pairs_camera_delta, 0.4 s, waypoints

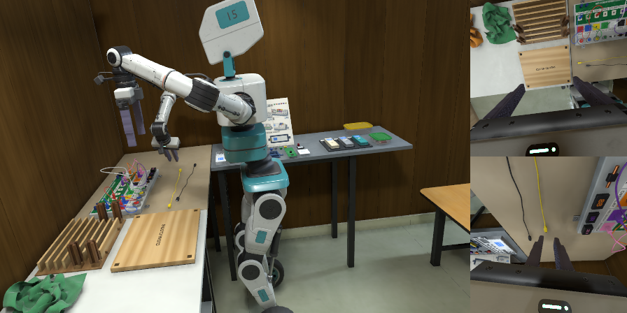R -322 11 1783, 10 54 84, -99 -4 15, 27. L -328 -67 1144, 10 93 34, -5 -34 94, 128. Base. Camera 1481, -10 -93 -34

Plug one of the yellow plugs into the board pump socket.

R: position x=+19 y=+40 z=+63 rotation rx=+7.0 ry=-4.9 rz=-8.1 | L: position x=+0 y=+0 z=+0 | base forward=+0 left=+0 turn_left=+0.0
